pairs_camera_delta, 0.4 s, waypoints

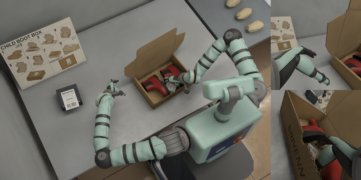R 217 -27 1864, -3 42 91, -90 -40 15, 74, tips 12 -4 104, 18 82 105, 3 83 105. L -84 -13 1715, 59 7 81, 46 79 -41, 81, tips 12 8 104, 18 -85 106, 3 -86 106. Base. Camera 1696, 3 -42 -91

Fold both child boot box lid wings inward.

R: position x=+3 y=-34 z=-75 grip=-1 thumb thumb_x=+0 thumb_y=+0 thumb_z=+0 index index_x=+0 index_y=+0 index_z=+0 middle middle_x=+0 middle_y=+0 middle_z=+0 | L: rotation rx=-0.1 ry=-0.1 rz=+0.0 grip=-1 thumb thumb_x=+0 thumb_y=+0 thumb_z=+0 index index_x=+0 index_y=-1 index_z=+0 middle middle_x=+0 middle_y=+0 middle_z=+0
